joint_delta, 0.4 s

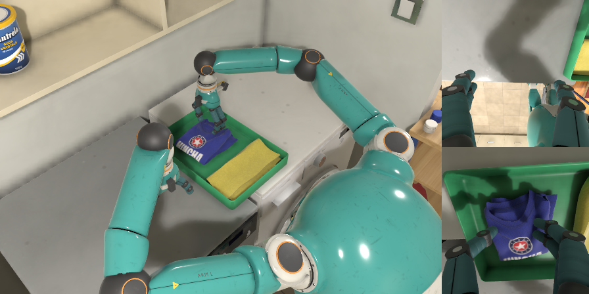R joints 137 42 -92 65 112 -89 -130, 612 -60 67, -1 1 -100, -100 0 1, 60, tips 0 -39 146, 12 38 147, -12 37 147. L joints 147 98 -83 119 -59 104 -35, 392 291 166, 1 0 -100, -1 -100 0, 126, tips 0 75 145, 12 -74 147, -12 -74 146. Torso joints 334. Base. Camera -133 617 1003, 49 -49 -72, -71 -71 -1

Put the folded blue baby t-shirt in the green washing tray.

R492504500512495508506501t500500500i500500500m500500500 L500500500500500500500499t500500500i500500500m500500500 B500500500
